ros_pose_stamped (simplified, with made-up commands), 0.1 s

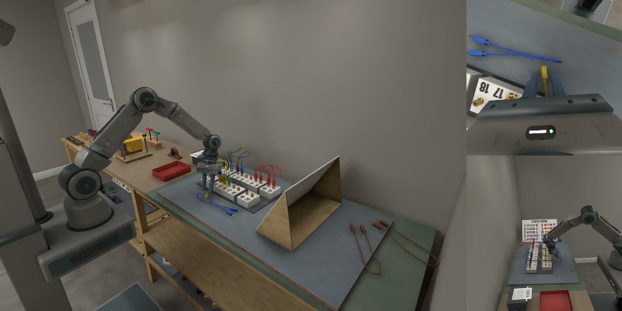R 525 -147 59, -35 -15 -92, -40 92 0, 27. Base. Camera -138 -967 629, 67 65 -36, 68 -73 -4
pose: {position: {x: 0.5251, y: -0.1472, z: 0.0593}, orientation: {x: 0.198, y: -0.960, z: 0.039, w: 0.192}}
gripper: {position: 0.0269}
base: {forward: 0.0000, left: 0.0000, turn_left: 0.000}

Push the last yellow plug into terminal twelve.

pose: {position: {x: 0.5259, y: -0.1476, z: 0.0515}, orientation: {x: 0.191, y: -0.945, z: 0.053, w: 0.261}}
